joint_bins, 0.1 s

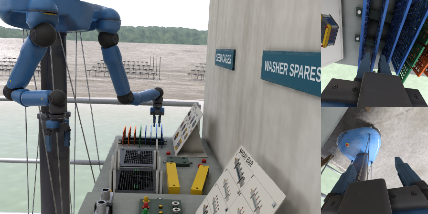R joints 0 -46 143 0 -97 0, 165 -216 995, 0 0 -100, 0 -100 0, 94. L joints 86 17 79 0 -96 -141, 115 675 932, 0 -1 -100, -83 -56 0, 22. Torso joints 831. Base. Camera 1378 -1238 1459, -54 83 -17, 84 55 4

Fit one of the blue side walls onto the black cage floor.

129 128 128 128 128 127 255 125 123 127 128 134 131 61 128 128 128 128
